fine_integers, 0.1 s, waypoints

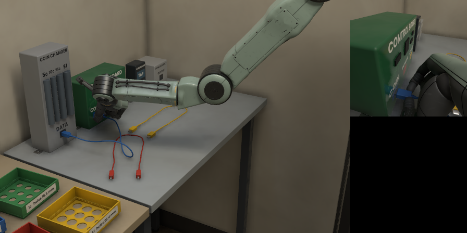R 766 -76 36, 49 -16 -86, -28 -96 2, 3, tips 20 40 129, 24 69 132, 8 54 75, -14 52 67. Camera 46 1352 782, 27 -86 -42, -95 -30 0
76639,-7565,3635,29146,-4050,7981,288,1985,3952,12853,2422,6863,13237,819,5437,7510,-1373,5237,6691

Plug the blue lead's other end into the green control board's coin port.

76982,-7602,3598,29172,-4121,7965,0,2485,6153,11754,2944,4562,11643,822,5435,7519,-1373,5234,6698
